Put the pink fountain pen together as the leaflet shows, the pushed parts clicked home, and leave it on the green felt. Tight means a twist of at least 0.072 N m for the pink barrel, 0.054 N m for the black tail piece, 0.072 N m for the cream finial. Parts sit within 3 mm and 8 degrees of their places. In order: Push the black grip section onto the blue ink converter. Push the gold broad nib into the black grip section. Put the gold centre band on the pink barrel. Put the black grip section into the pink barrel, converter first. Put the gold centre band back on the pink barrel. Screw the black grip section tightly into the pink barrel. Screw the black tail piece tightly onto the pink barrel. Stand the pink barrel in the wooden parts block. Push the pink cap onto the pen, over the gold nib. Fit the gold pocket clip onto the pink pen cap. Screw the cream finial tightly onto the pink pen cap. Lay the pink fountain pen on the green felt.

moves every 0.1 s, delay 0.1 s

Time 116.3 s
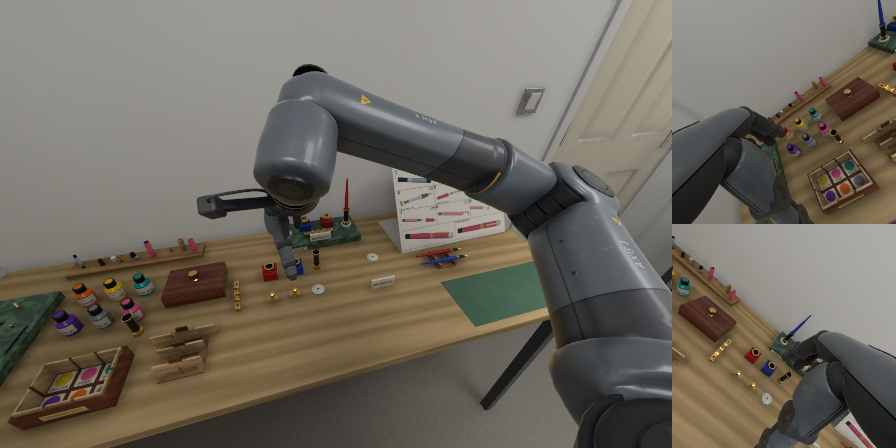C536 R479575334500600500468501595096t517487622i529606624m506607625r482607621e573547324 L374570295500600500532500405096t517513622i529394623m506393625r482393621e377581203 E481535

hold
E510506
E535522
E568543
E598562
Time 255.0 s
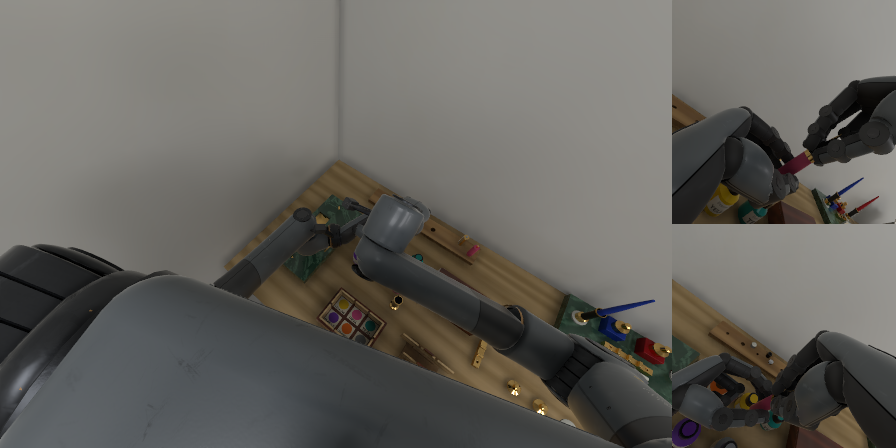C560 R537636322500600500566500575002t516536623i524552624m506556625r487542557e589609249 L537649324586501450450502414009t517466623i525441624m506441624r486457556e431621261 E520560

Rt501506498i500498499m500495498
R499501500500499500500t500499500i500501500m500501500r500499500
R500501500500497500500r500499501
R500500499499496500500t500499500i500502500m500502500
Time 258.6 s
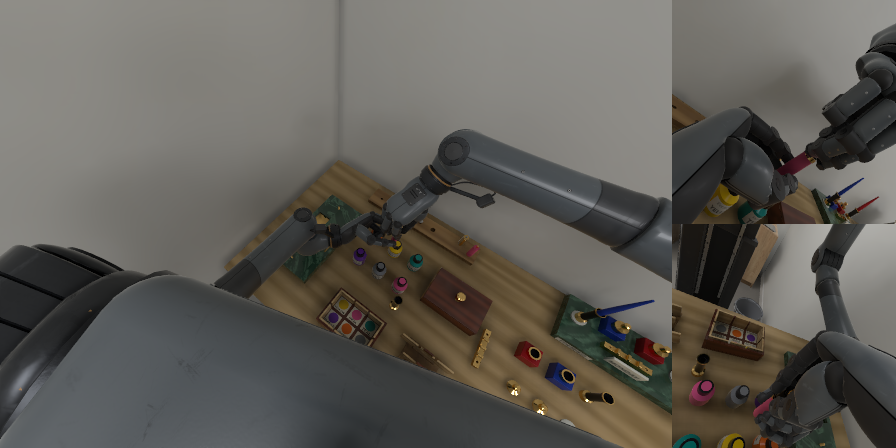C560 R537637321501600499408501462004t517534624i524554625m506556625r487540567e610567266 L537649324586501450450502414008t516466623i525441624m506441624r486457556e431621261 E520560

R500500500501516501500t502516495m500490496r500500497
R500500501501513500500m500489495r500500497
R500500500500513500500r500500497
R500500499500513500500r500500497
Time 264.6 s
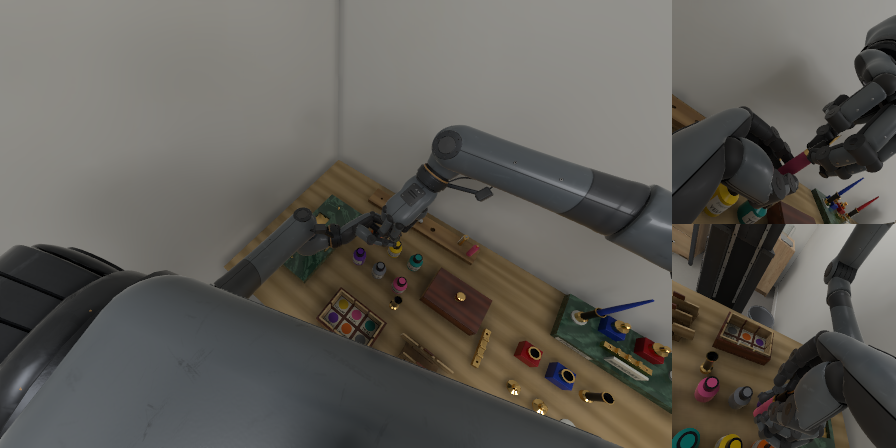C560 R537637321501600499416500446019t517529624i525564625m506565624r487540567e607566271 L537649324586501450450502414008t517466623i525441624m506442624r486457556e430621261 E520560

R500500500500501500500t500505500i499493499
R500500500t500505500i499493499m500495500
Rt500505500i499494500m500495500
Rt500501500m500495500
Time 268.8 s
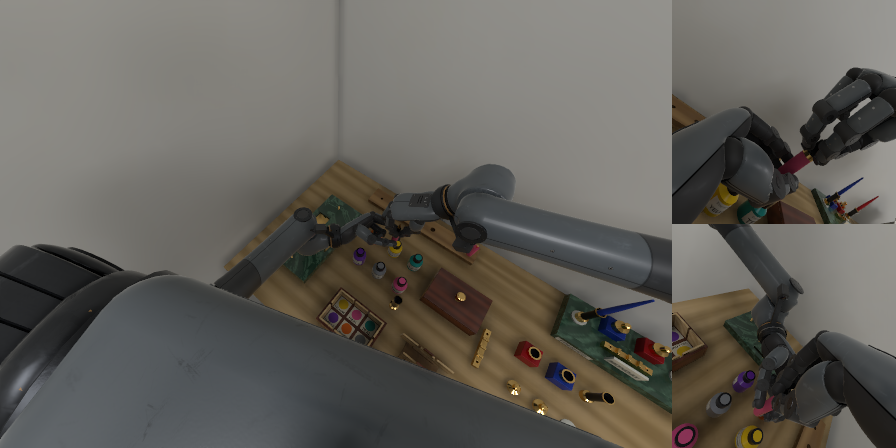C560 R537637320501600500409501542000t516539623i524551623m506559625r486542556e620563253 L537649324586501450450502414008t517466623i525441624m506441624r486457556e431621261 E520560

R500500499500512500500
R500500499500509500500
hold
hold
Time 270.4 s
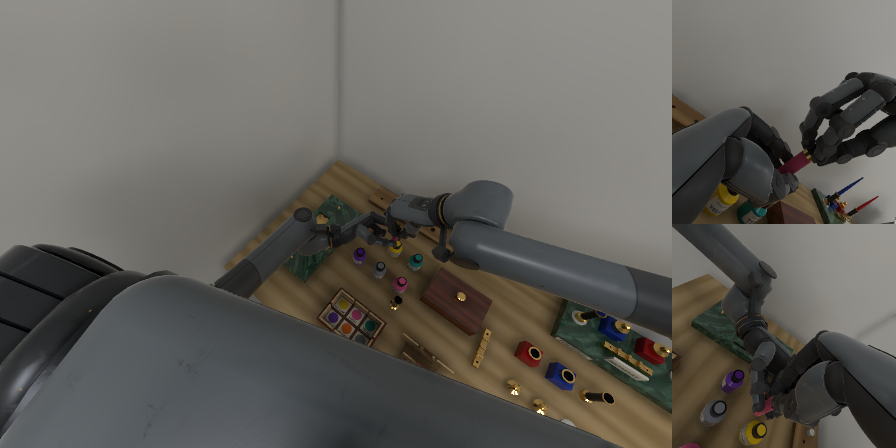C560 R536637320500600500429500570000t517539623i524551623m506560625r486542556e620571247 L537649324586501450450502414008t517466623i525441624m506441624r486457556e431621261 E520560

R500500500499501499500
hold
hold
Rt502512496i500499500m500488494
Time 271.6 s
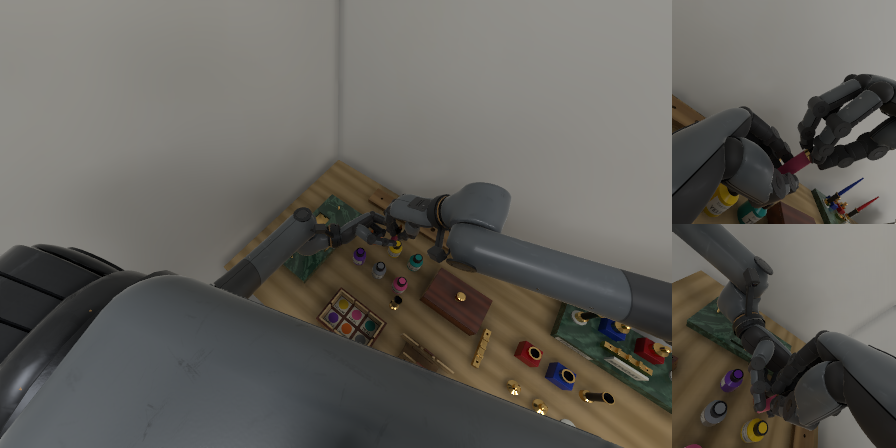C560 R536637320501600499431501572008t517535623i524555623m506563625r486542557e620571247 L537649324586501450450502414008t517466623i525441624m506442624r486457556e431621261 E520560

Ri501507501m500502500r500499505
Rm500497500r500499505
Ri500502500r500499505
Ri500501500
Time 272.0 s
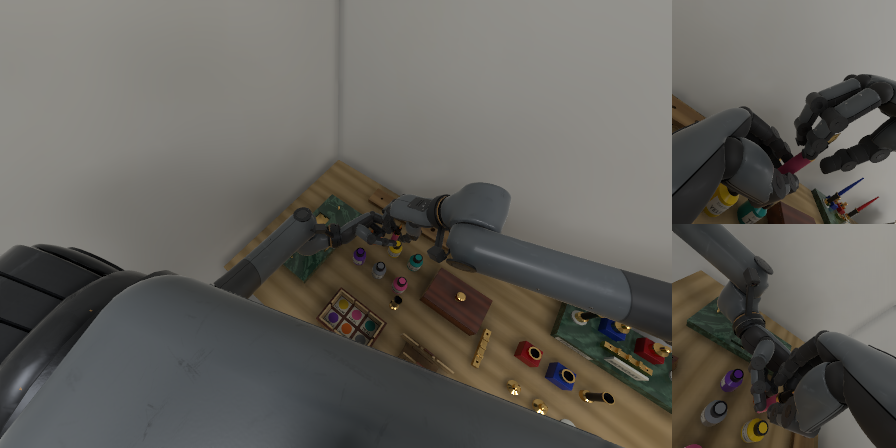C560 R536637320501600499431501572023t517527623i525566625m506569625r487541563e620571247 L537649324586501450450502414008t517466623i525441624m506442624r486457556e431621261 E520560

hold
hold
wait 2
R500502500500502500500
R500504500500503500500
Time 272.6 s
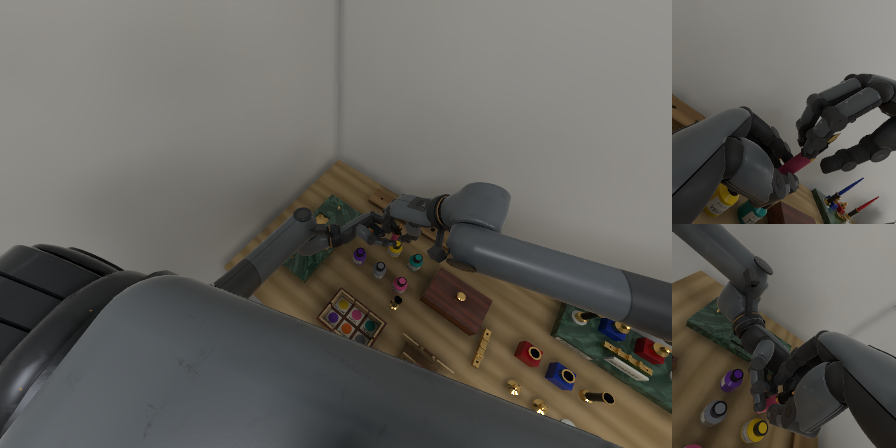C560 R536637320501600499431501572023t517527623i525567625m506566625r487540566e620571247 L537649324586501450450502414008t517466623i525441624m506442624r486457556e431621261 E520560

R500505501500504500500
R500506501500505500500 Lt502482494
R500506501501505500500
R501506501501505500500
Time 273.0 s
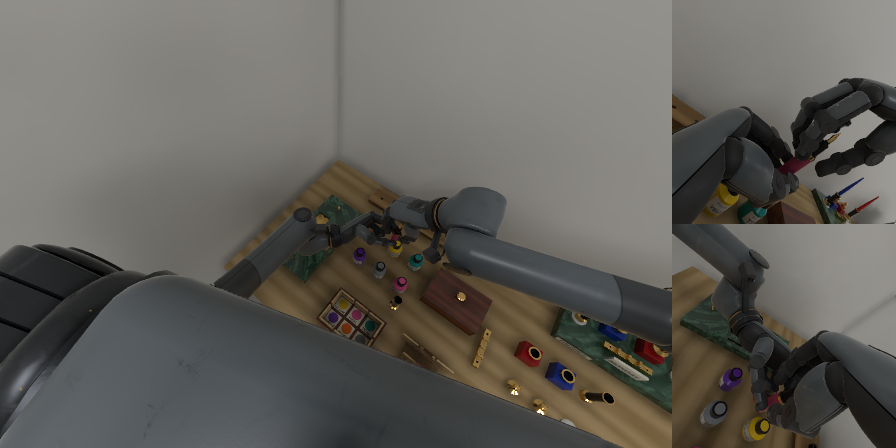C560 R536639321501600499435501576023t517527623i525567625m506566625r487540566e619574246 L537649324586501450450502414008t517466623i525441624m506442624r486457556e430621261 E520560

R501506501500505500500
R500506501500505500500
R499503501500503500500
R500502500
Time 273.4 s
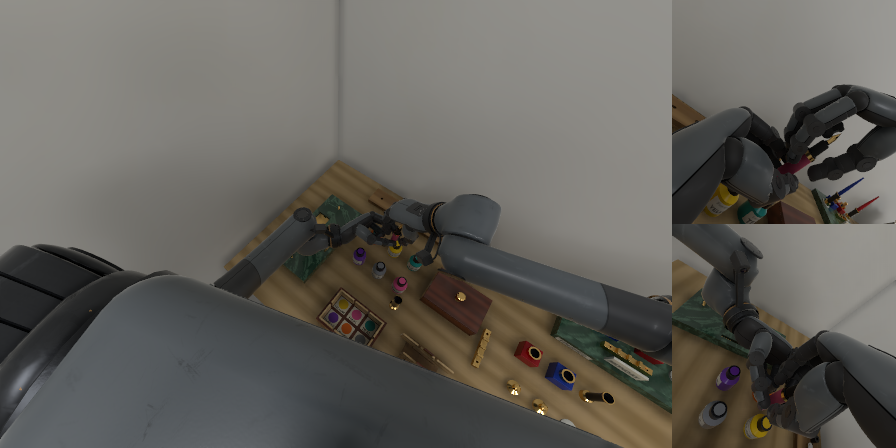C560 R536642321501600500441501581023t517527623i525567625m506566624r487540566e618578245 L537649324586501450450502414008t517466623i525441624m506441624r486457556e430621261 E520560

hold
Rm500502501
Rt500502500i500497500m500499501
Rt500504500i500495500m500496500
Rt500504500
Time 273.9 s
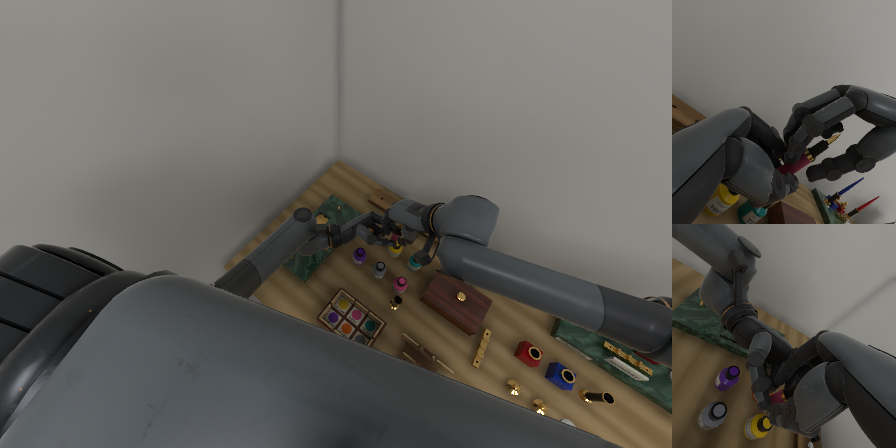C560 R536642321501600500442501581021t517528623i525565625m506565624r487540566e618578245 L537649324586501450450502414008t517466623i525441624m506441624r486457556e431621261 E520560

Rt500504500i500495500m500495500
Rt500504500i500495500
Rt500504500i500495500m500495500
Rt500504500i499495500m500495500
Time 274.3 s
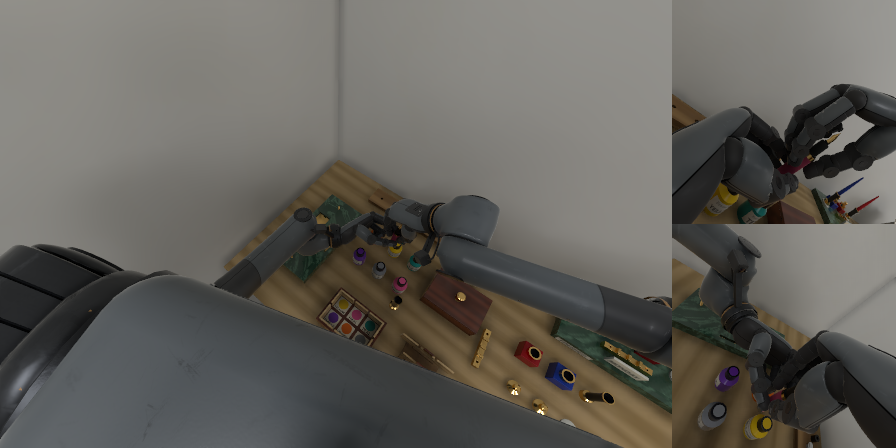C560 R536642321501600500442500581011t517532623i525559625m506561625r487540566e618578245 L537649324586501450450502414008t517466623i525441624m506441624r486457556e431621261 E520560

Rt500499500i499494500m500495500
Ri500496500m500499500
Rt500506498i500498498m500497498
Rt501513497i500497498m500496498r500500497
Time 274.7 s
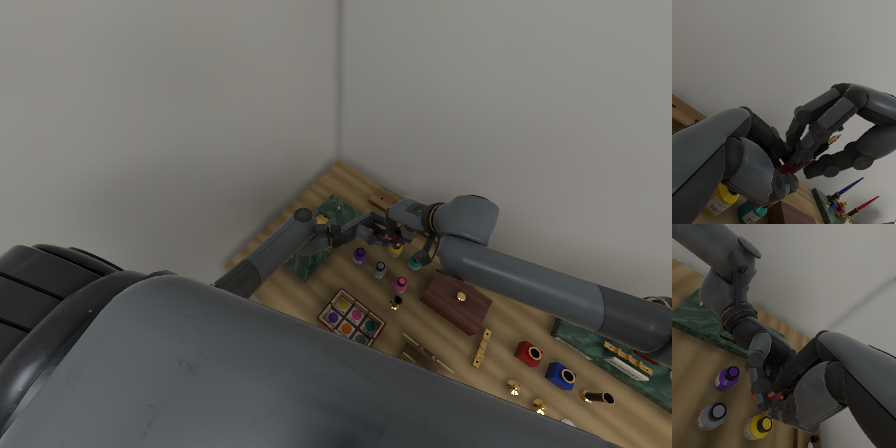C560 R536642321501600500442500581010t517531624i524555625m506559625r487540566e618578245 L537649324586501450450502414008t517466623i525441624m506441624r486457556e431621261 E520560

Rt502516495i500496497m500494497
Ri500495498r500500497
Rt501512496i500494498m500493497r500500497
Rm500492497r500500497
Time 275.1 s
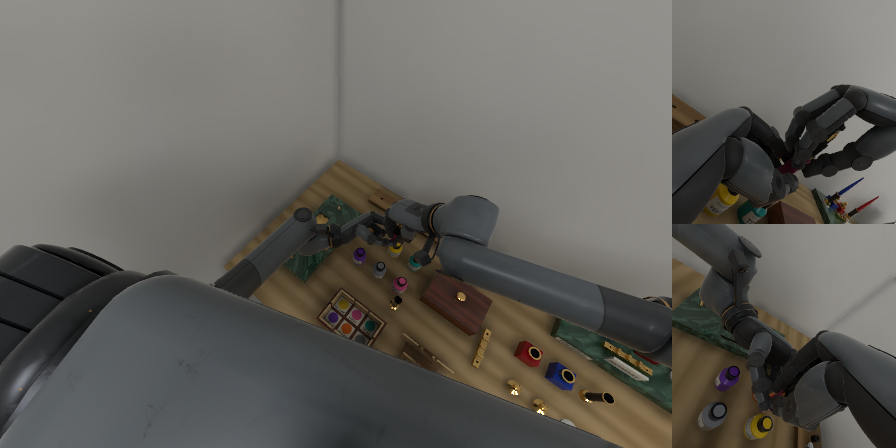C560 R536642321501600500442501581005t517536623i524555624m506560625r487540563e618578245 L537649324586501450450502414008t517466623i525441624m506441624r486457556e431621261 E520560

Rt500508498i500496499m500494498r500500498
R501499500t500503499i500499499m500498499r500500501
R501498500t500499500i500501500m500501500r500500502
Ri500502500m500502500
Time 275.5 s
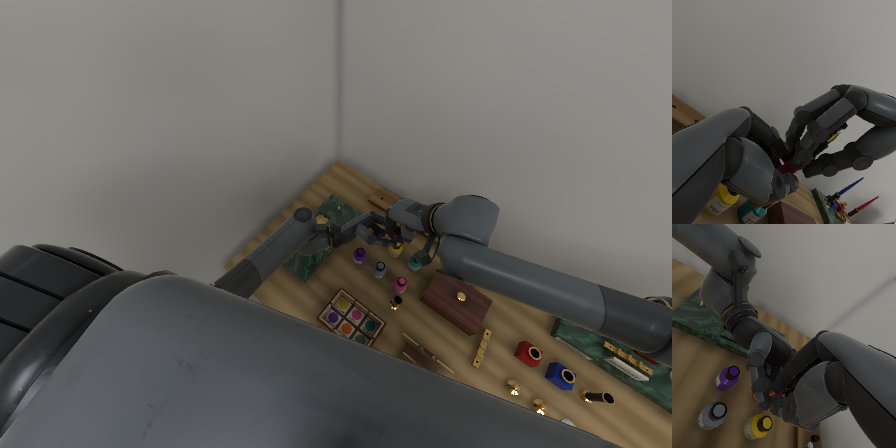C560 R536642321501600500442501581007t517535623i524556624m506560625r487540562e618578245 L537649324586501450450502414008t517466623i525441624m506442624r486457556e431621261 E520560

R500499500500498500500t500499500i500502500m500502500
R500500500500490500500t500498500i500502500m500502500
R500500500500482500500t500494500i501507500m500506500r500500501e505478511
R501500500500476500500t500494500i501510500m500507500r500500502
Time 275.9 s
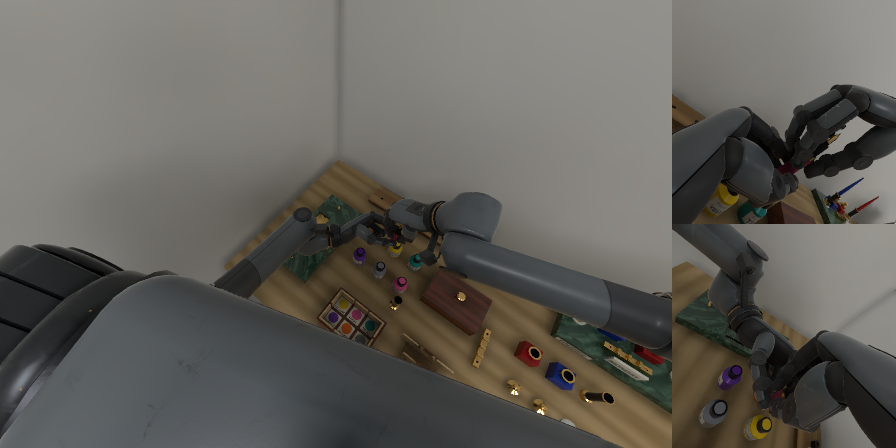C560 R536642321501600500434501575011t517533623i525559624m506562624r487540563e619576246 L537649324586501450450502414008t517466623i525441624m506441624r486457556e431621261 E520560

R501500500499472500500i501508500r500500503
R500499501499470500500i500504500m500503500
R501499501500470500500m500499500r500500502
R500500500500473501500
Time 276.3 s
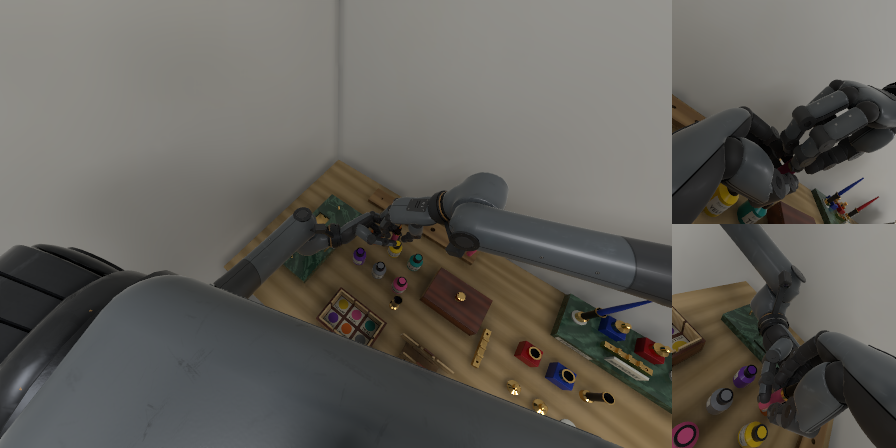C560 R537642321501600500409501541024t517528623i525567624m506569624r487540566e619563254 L537649324586501450450502414008t517466623i525441624m506441624r486457556e430621261 E520560

R499500500499477501500m500498500
R500499500499487500500
hold
R500500499500499500500
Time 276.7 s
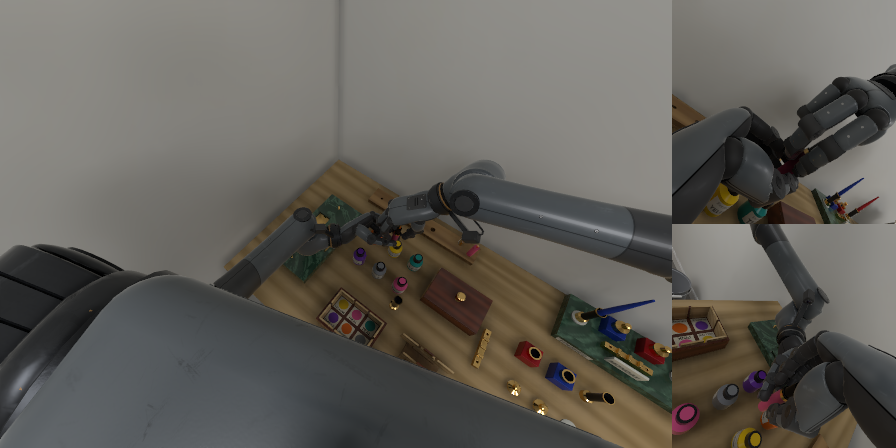C560 R537642321500600500401500515023t517527623i525567624m506567624r487540567e617560260 L537649324586501450450502414008t517466623i525441624m506441624r486457556e430621261 E520560

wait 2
Rt500502500i500498500m500498500
Rt500504500i500496500m500495500
hold
Rt500503500i500496500m500495500
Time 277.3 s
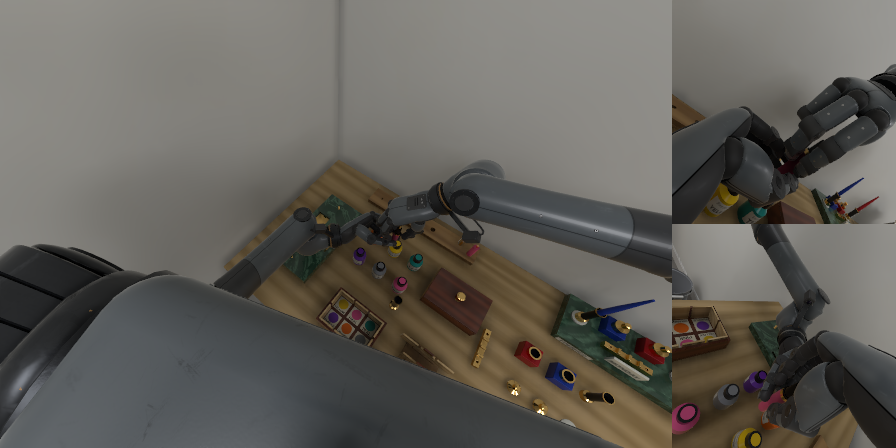C560 R537642321500600500401500515020t517529623i525566624m506565624r487540567e617560260 L537649324586501450450502414008t517466623i525441624m506441624r486457556e430621261 E520560

Rt500503500i500496500m500495500
Rt500503500i500496500m500495500
Rt500503500i500496500m500495500
Rt500501500i500496500m500500499
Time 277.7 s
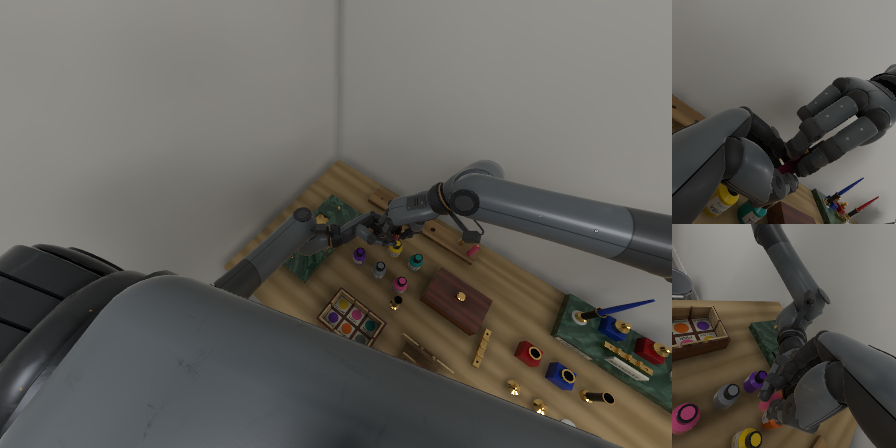C560 R537642321500600500401500515011t517532623i525561624m506559625r487540567e617560260 L537649324586501450450502414008t517466623i525441624m506441624r486457556e430621261 E520560

Rt500499500i500496500m500501499
Ri500495500
Rt500503500i500499500m500498500
Rt500507498i500498499m500496499r500500498
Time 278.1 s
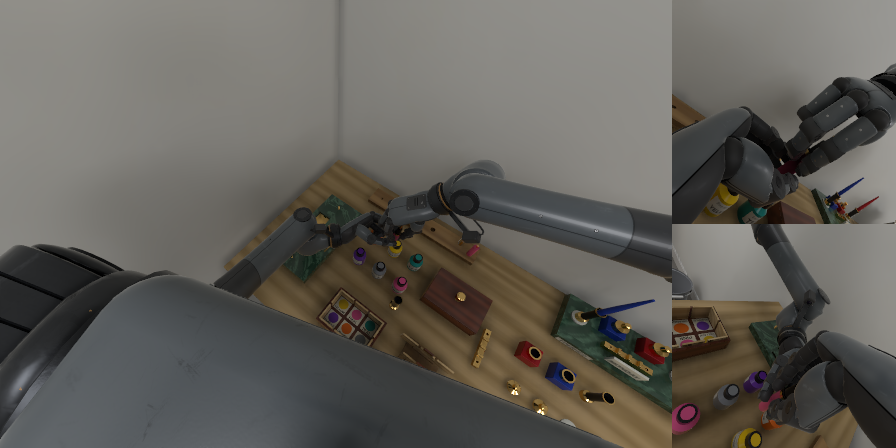C560 R537642321500600500401500515010t517532624i524557625m506560624r487540567e617560260 L537649324586501450450502414008t517466623i525441624m506441624r486457556e430621261 E520560

Rr500500497
Rt500507498i500497498
Rt501507498i500496498m500496498r500500497
Rm500495498r500500497
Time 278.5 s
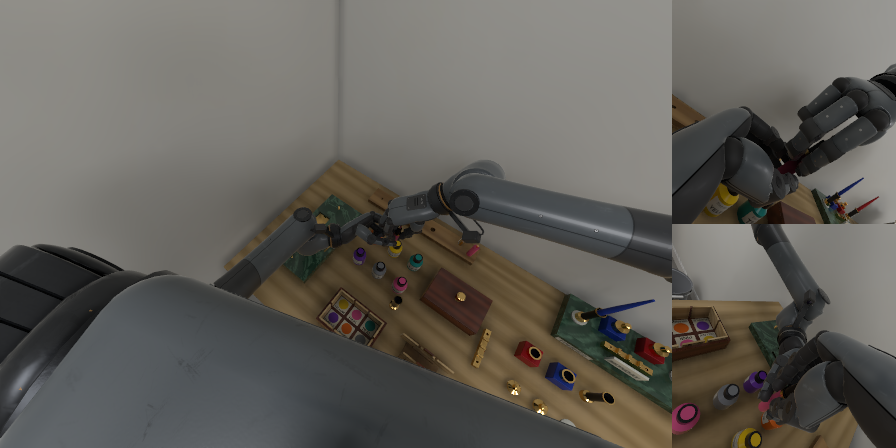C560 R537642321500600500401500515007t517534623i524557624m506559624r487540564e617560260 L537649324586501450450502414008t517466623i525441624m506441624r486457556e430621261 E520560

Rt501507498
Rr500500497
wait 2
Rr500501498
hold
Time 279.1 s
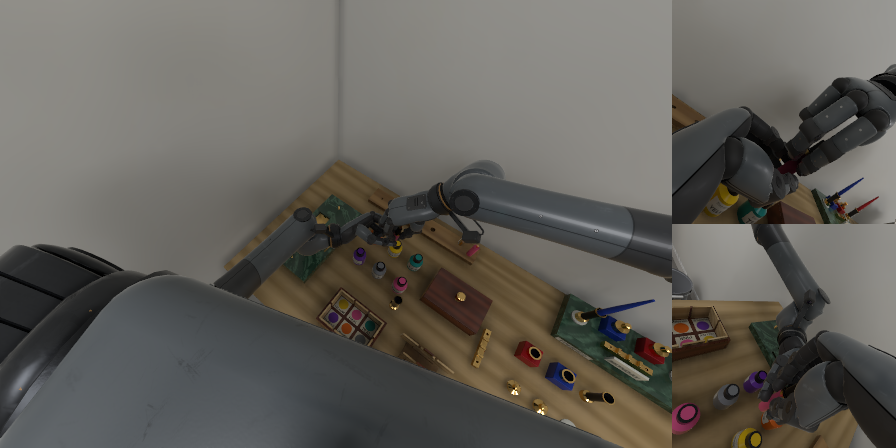C560 R537642321500600500401500515007t517534623i524557624m506558624r487541559e617561260 L537649324586501450450502414008t517466623i525441624m506441624r486457556e430621261 E520560

hold
Rr500501498 Lt501491497i500506498m500504498
Lt500499500i500501500m500501500
Lt500501500i500499500m500499500
R500500500500501500500 Lt500501500i500498500m500498500
Lt500502500i500498500m500498500
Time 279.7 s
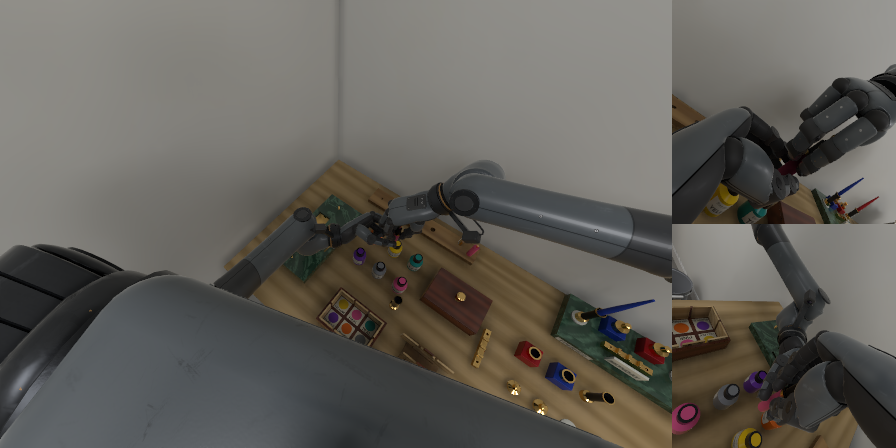C560 R537642321500600500401500515007t517534623i524557624m506558624r487542557e617561260 L537649324586501450450502414011t517468624i525440624m506440624r486457556e430621261 E520560

R500500500500500500500 Lt500502500i500497500m500497500
Lt500509500i501492500m500491500r500501504
R501499499 Lt500510500i501491500m500490500r500503506
R507498496 Lt500508500i501492500r500502507
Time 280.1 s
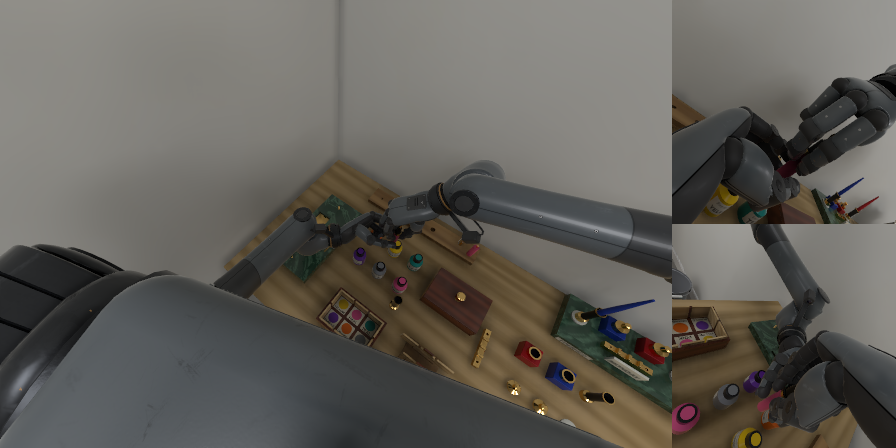C560 R537642321500600500401500515007t517534623i524557624m506558624r487542557e617561260 L537649324586501450450502414022t517473624i525434624m506434624r487458558e430621261 E520560

R513498493500501500500 Lr500501506
R519497493500503500500 Lr500500504
R523497498500506500500 Lr500500503
R525500515499515499500
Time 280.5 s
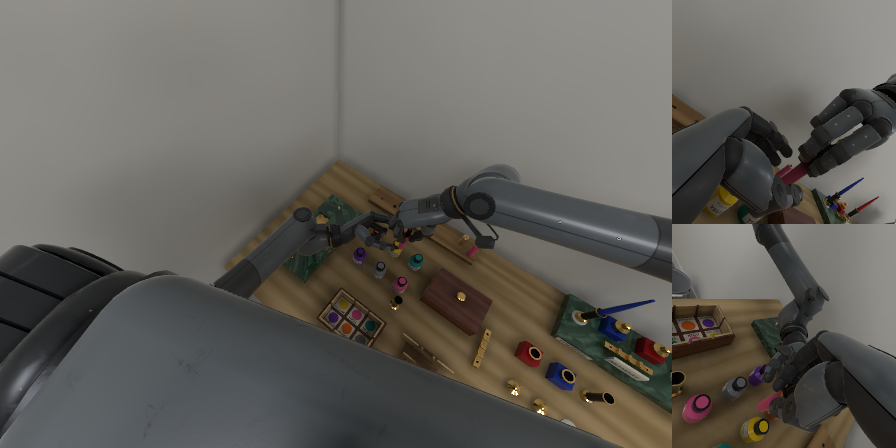C560 R544641319500600500402500519007t517534623i524557624m506558624r487542557e619559255 L537649324586501450450502414033t516478624i526428624m506429624r487459565e430621261 E520560

R524503533499523499500 L500500500499500500500
R522505543499526499500e496501508 L500501501493500504500
R521505545499526499500t500509497i500497499m500495497r500501500e493502513 L499503500487500508500
R521504545499526499500t500510497i500496499m500494497e492504514 L499503499482500511500
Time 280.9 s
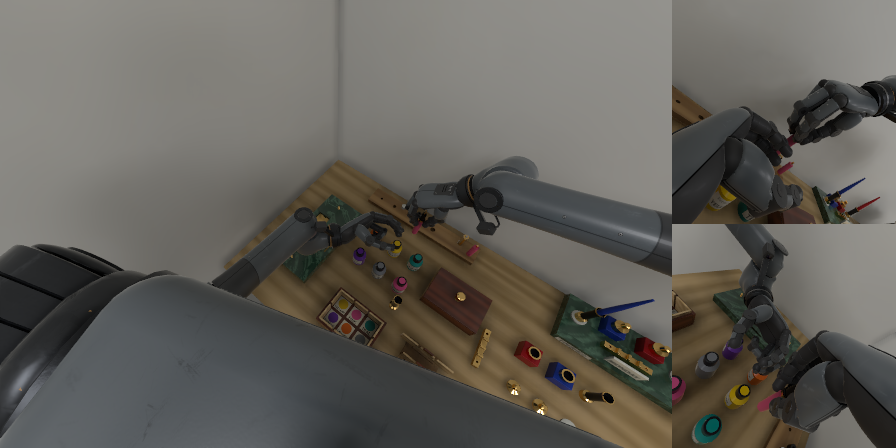C560 R554643333501600497413502550007t517534623i524557624m506558624r487542557e620559255 L537649324586501450450494414034t516479624i526428624m506429624r487459566e429621261 E520560

R521505545500527499500t501511497m500493497 L500503499479499512500
R521506544500527499500 L500502499481499511500
R519509541500526499500 L500501499485500508500
R513513529500518499500i500495498 L500501500491500505500
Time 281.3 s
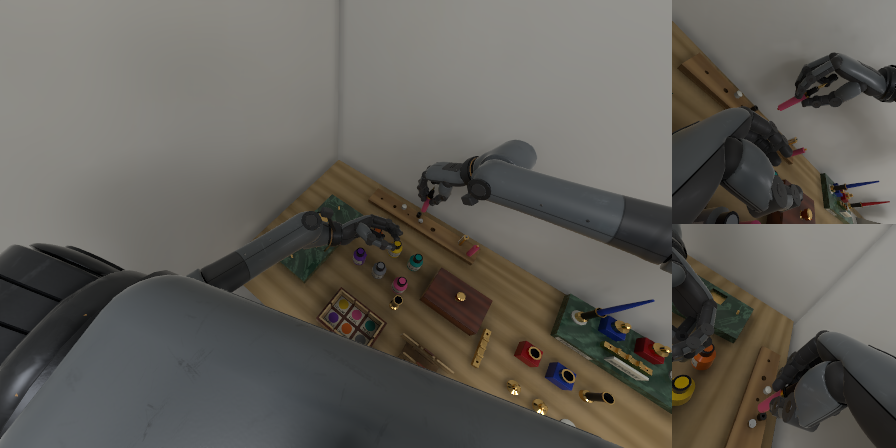C560 R563645352501600495440505580006t517535623i524557624m506558624r486543556e616562261 L536650324587502450454462420034t516479624i526428624m506429624r487459566e420617268 E520560

R506516514501508499500
R502517505501503499500 L500500499
R501518501t500509497i500497499m500494497
R500515500t500507498i500498500m500495498
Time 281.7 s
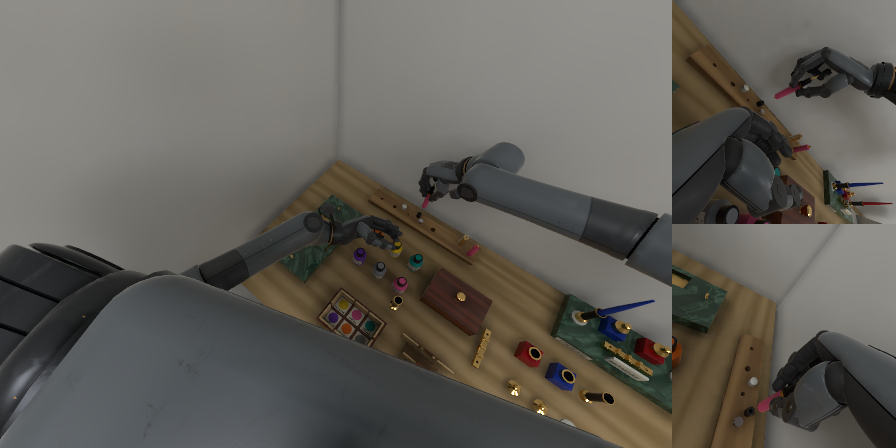C560 R566653358502600494450506587006t517535623i524557624m506558624r486543557e611567265 L536651324587501450455457422034t516479624i526428624m506429624r487459566e418615270 E520560

R499512500500501500500
R500507500500501500500i500497499
R500502500
hold
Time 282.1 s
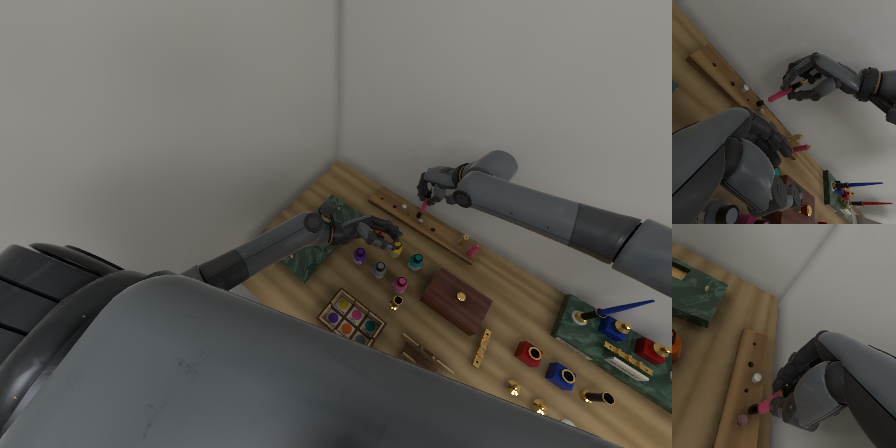C560 R566657358501600495451505587007t517534623i524557624m506558624r486543556e610571265 L536651324587501450455457422034t516479624i526428624m506429624r487459566e418615270 E520560

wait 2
Lm500499501
Lt500504501i500495502m500503499
Lt500514502i501484503m500516488
Lt500525501i502474501m500526470
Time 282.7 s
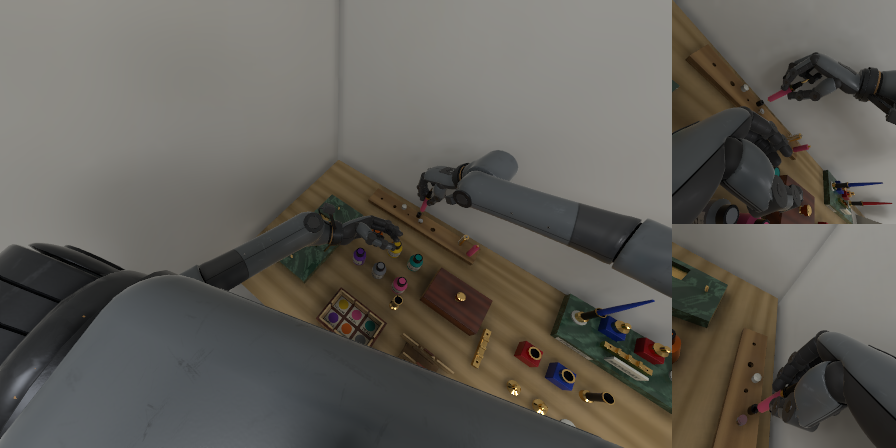C560 R566657358502600495451505587007t517534623i524557624m506558624r486543556e610571265 L536651324587501450455457422037t516480624i526425626m506430624r487459566e418616270 E520560

Lt501529497i503473497m500524460
Lt501522496i502482496m500512468
Lm500503482
Lm500502492
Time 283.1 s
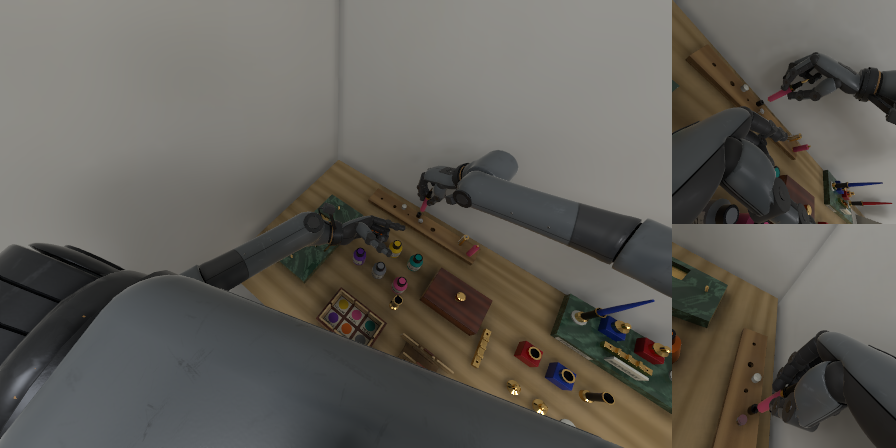C560 R566657358502600495451505587007t517534623i524557624m506558624r486543556e610571265 L536651324587501450455457422065t517510622i528400625m506456583r487459566e418616270 E520560

Lm500501494
Lm500500496
hold
Lm500499499
Re499513494
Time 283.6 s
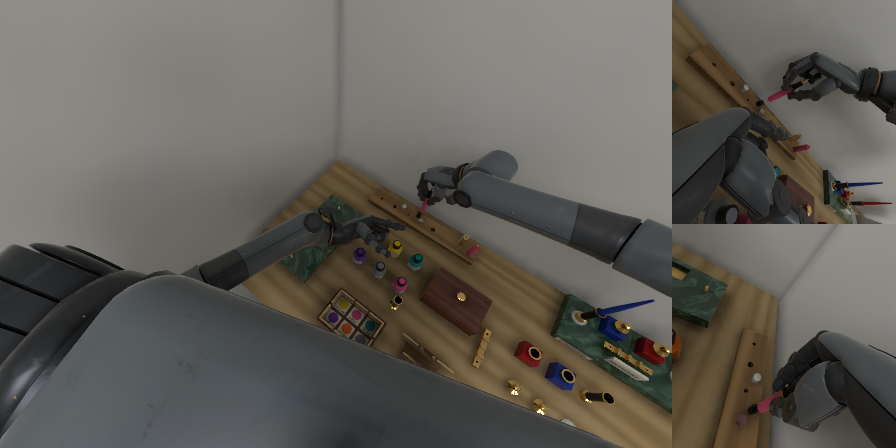C560 R566657358502600495451505587007t517534623i524557624m506558624r486543556e610571265 L536651324587501450455457422068t517513622i529399625m506457575r487459566e418616270 E520560

Re497526488
R500501499e494530487
Re492530487
Re489530488
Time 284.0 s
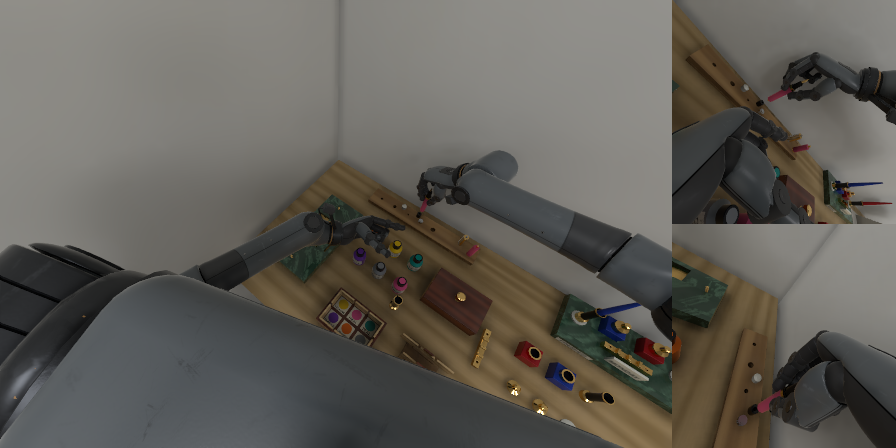C560 R566657358501600495451505587007t517534623i524557624m506558624r486543557e609579261 L536651324587501450455457422069t517513622i529399625m506456575r487459566e418616270 E520560

Re487530489
Re484529490
R499500499e481528491
Re478527492
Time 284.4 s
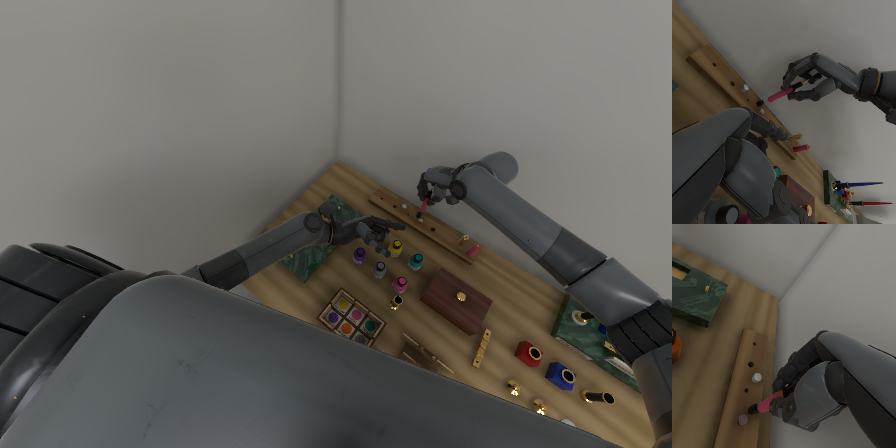C560 R566657358501600495451505587007t517534623i524557624m506558624r486543557e603592256 L536651324587501450455457422069t517513622i529399625m506456575r487459566e418615270 E520560

Re479523494
hold
R500500500
hold
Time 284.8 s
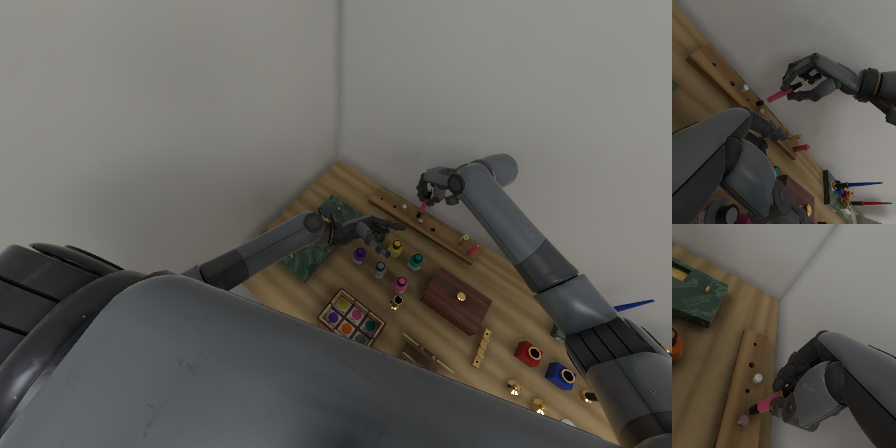C560 R566657358501600495451505587007t517534623i524557624m506558624r486543557e596601254 L537651324587501450455457422069t517513622i529399625m506456575r487459566e419616270 E520560

Rt499507498m500494497
hold
hold
hold
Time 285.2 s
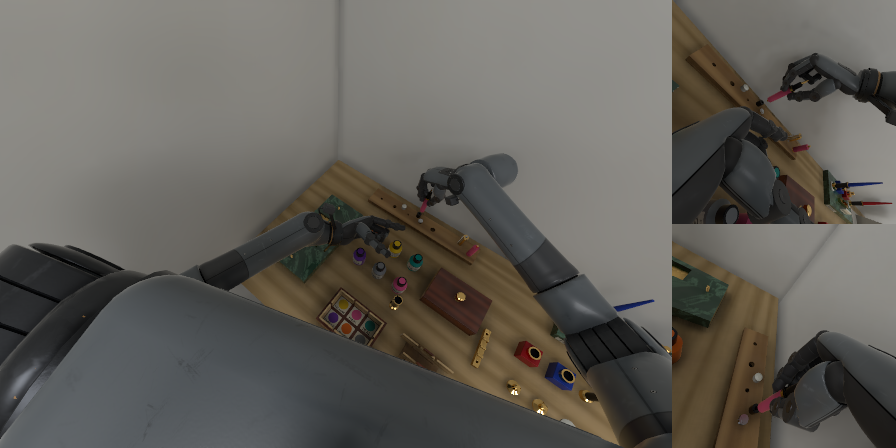C560 R566657358502600495451505587007t517534623i524557624m506558624r486543557e596601254 L536651324587501450455457422069t517513622i529399625m506456575r487459566e418616270 E520560

hold
hold
hold
R500500500
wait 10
Rt501508498i500498500
hold
hold
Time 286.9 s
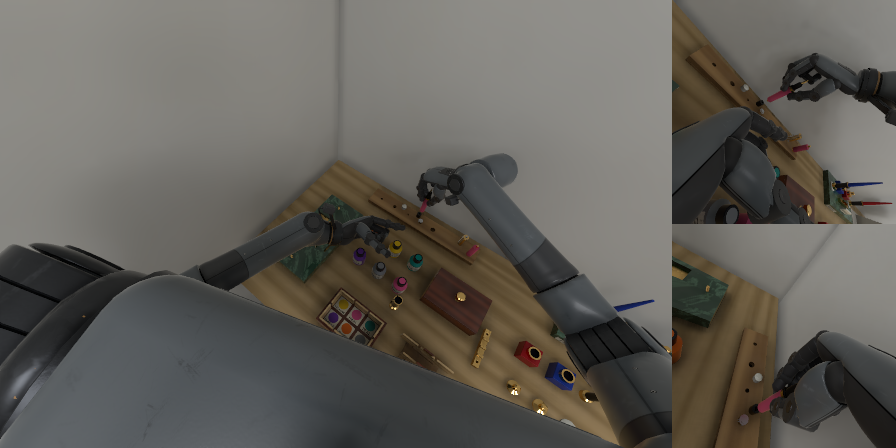C560 R566657358502600495451505587007t517534623i524557624m506558624r486543557e596601254 L536651324587501450455457422069t517513622i529399625m506456575r487459566e418616270 E520560

hold
hold
hold
hold
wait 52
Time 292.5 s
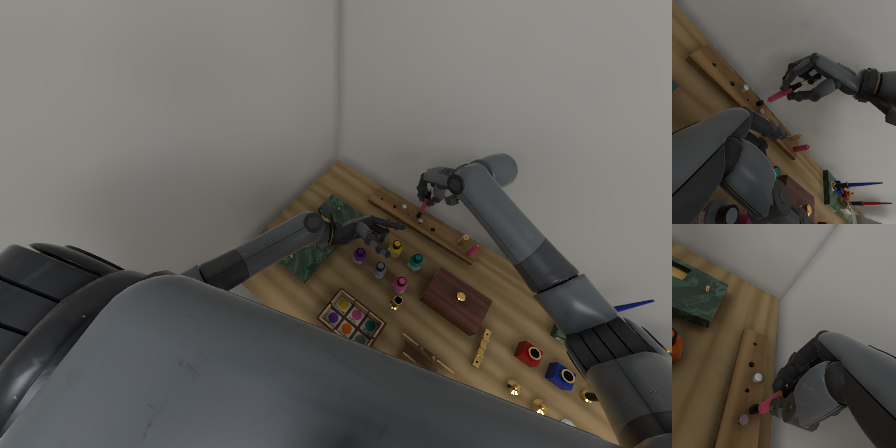C560 R566657358502600495451505587007t517534623i524557625m506558624r486543557e596601254 L536651324587501450455457422070t517513622i529397624m506456575r487459566e418616270 E520560

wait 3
Rt499507498i500497499
hold
hold
R500501500501499502500
R500502499502500505500
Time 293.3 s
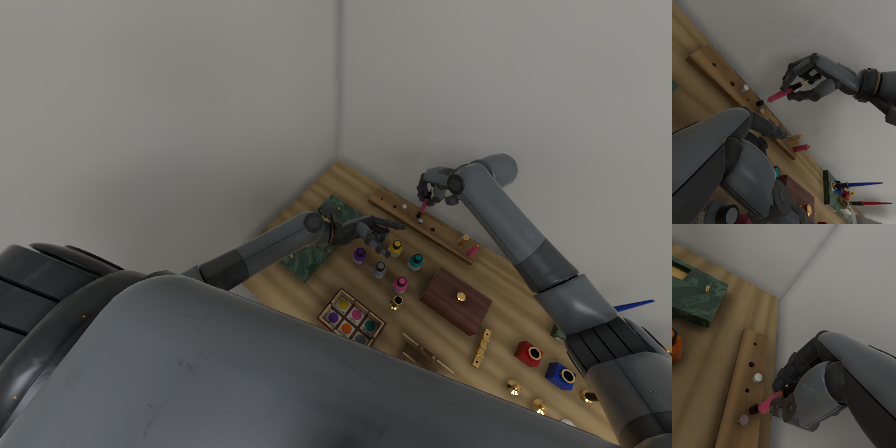C560 R566657358501600495451505587007t517534623i524557625m506558624r486543557e596601254 L537651324587501450455457422070t517513622i529397624m506456575r487459566e418616270 E520560

R501503499502500505500
R501504500
R500505500
R499505500
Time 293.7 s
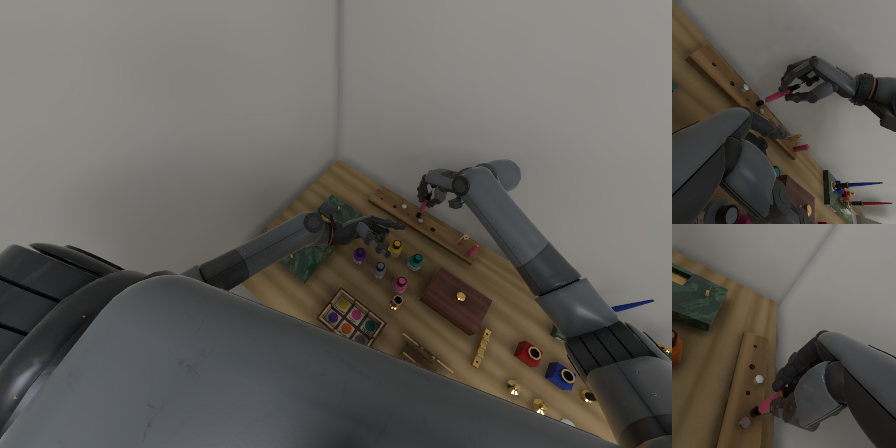C560 R566659358496600497450500587007t517534623i524557625m506558624r486543557e596602253 L536651324587501450455457422070t517513622i529397624m506456575r487459566e418616270 E520560

R500505500
R500505499
R500504499
R500504500
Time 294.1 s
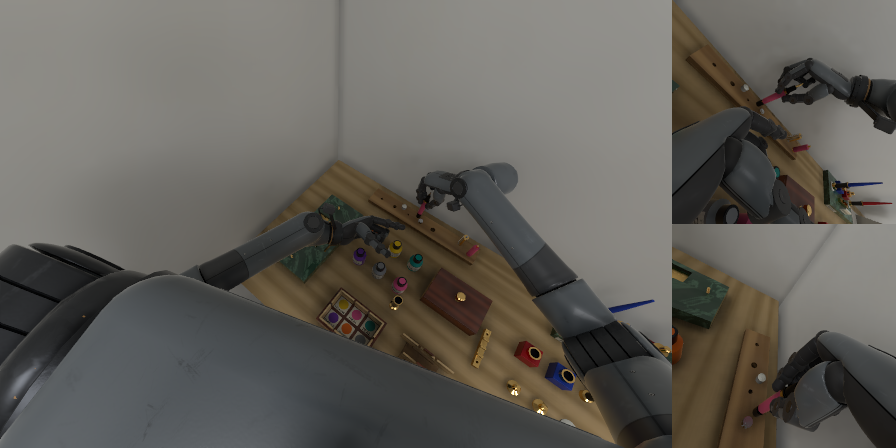C560 R566661358496600497450501587007t517534623i524557625m506558624r486543557e595602253 L537651324587501450455457422070t517513622i529397624m506456575r487459566e418616270 E520560

R500503500
R500500500
hold
hold
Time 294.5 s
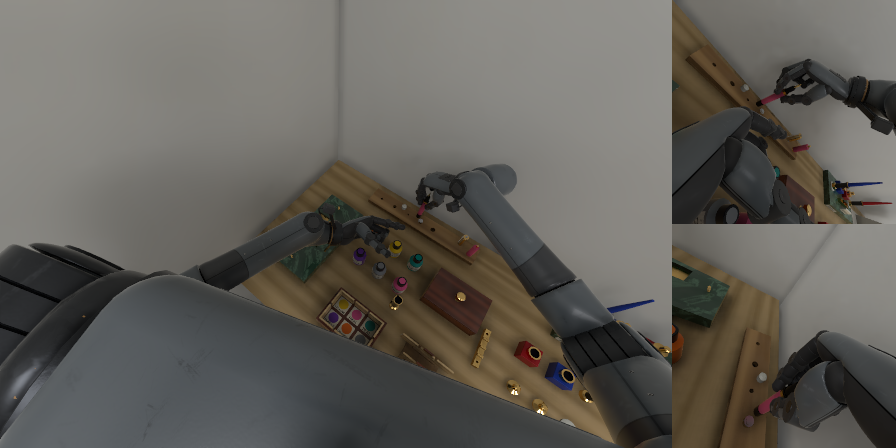C560 R566661358496600497450501587007t517534623i524557625m506558624r486543557e595602253 L537651324587501450455457422070t517513622i529397624m506456575r487459566e419616270 E520560

hold
Rt501508498i500498499
hold
hold
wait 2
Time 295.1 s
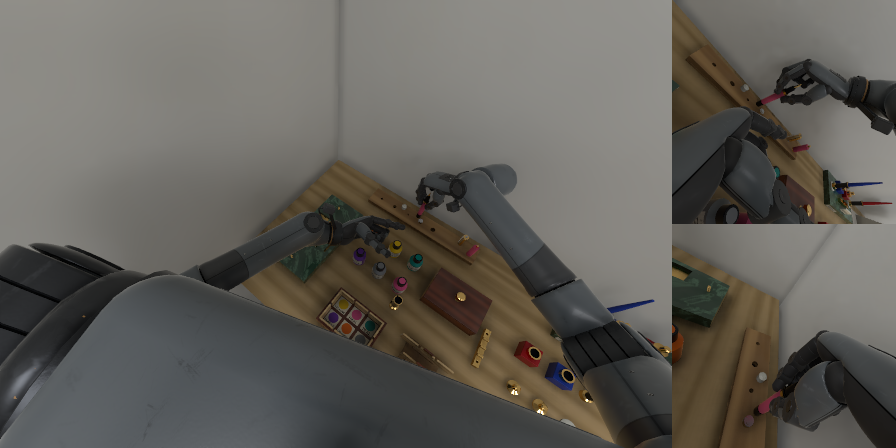C560 R566661358496600497450501587007t517534623i524557624m506558624r486543557e595602253 L537651324587501450455457422070t517513622i529397624m506456575r487459566e419616270 E520560

hold
hold
hold
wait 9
R500493500500499500500 L500500500508500495500t500493502i500501501
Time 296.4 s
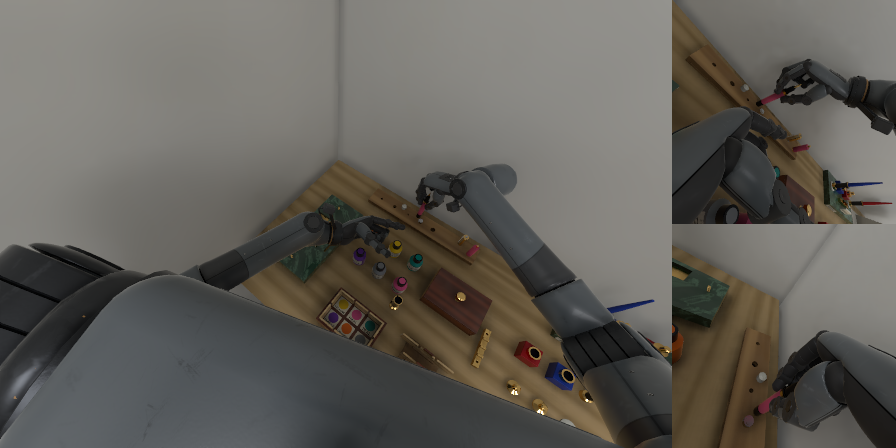C560 R566661358496600497450501587007t517534623i524557624m506558624r486543557e595602253 L537651324587501450455457422070t517513622i529397624m506456575r487459566e418616270 E520560

R499486497500497500500 L500500500515500491500t499486502i499507501
R494480486500490500500 L500500500511500494500t500482502i499512501
R489477474500483500500 L500499500504500498500t500486501i499512500
R485475464500477500500 Lt500489500i499510500
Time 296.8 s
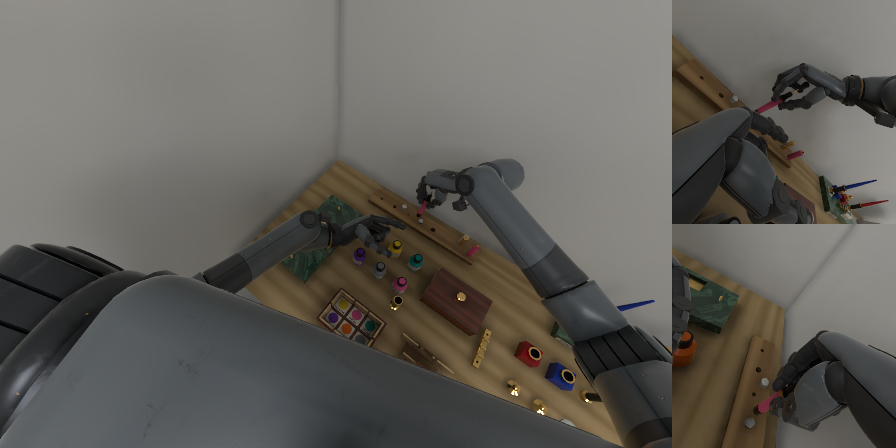C560 R564655354497600497442500581007t517534623i524557624m506558624r486543557e597601251 L537651324587501450452473417051t517498624i528406626m506456575r487459566e422618266 E520560

R483475459500474500500t500510497i500497499m500493497 Lt500488500i499510500
R482475457500474500500t500511496i500496498m500493496 Lt500486500i499511500
R482475457499474500500t500512496 Lt500488500i499510500
R482476456499473500500i500496499m500492496 Lt500492500i499511500
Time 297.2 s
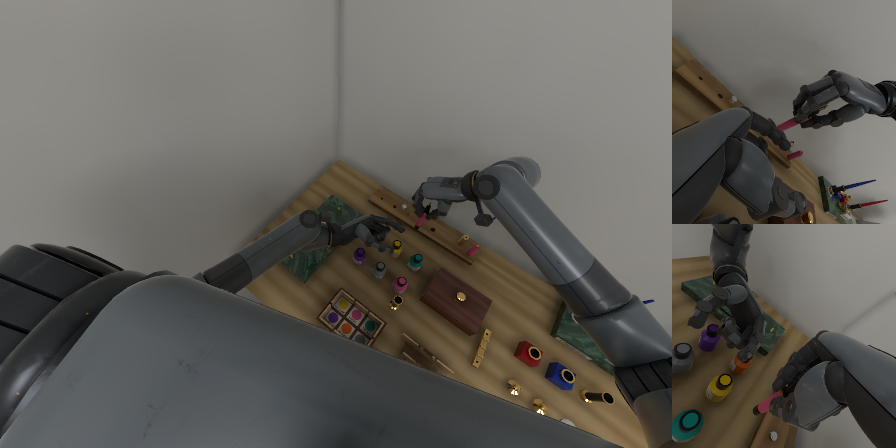C560 R557644336498600497416500554006t517535623i524557624m506558624r486543557e605598244 L537651324587501450452473416030t517484624i527419625m506456575r487459566e422618266 E520560

R481477457499473500500 Lt500503500i500502500
R478478463499475500500 Lt500498499i499507499m500500499r500500499
R476480473499478500500 Lt500500499m500501500r500500501
R475488489499486500500 Lt500496500m500500501
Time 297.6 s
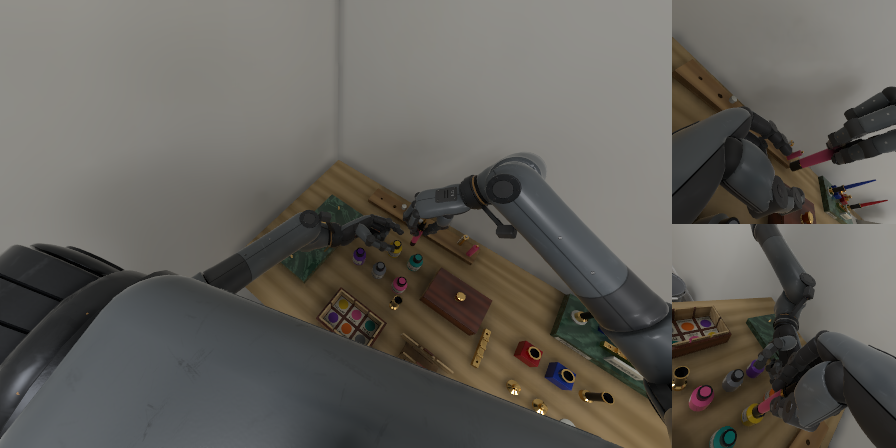C560 R548634319500600497402501519006t517535623i524557624m506558624r486543557e610594240 L537651324587501450452473416023t517481624i526427625m506456574r487459566e422618267 E520560

R475495504499494501500 Lt500498500i500503500m500500501r500500501
R479499510499498501500t500509497i500497499m500493497 Lt500493499i499507499m500500498r500500497
R485500509t500507498i500498499m500494497 Lt499500500i500499500m500500499r500500499
R492500504 Lt500495499i500504499m500500499
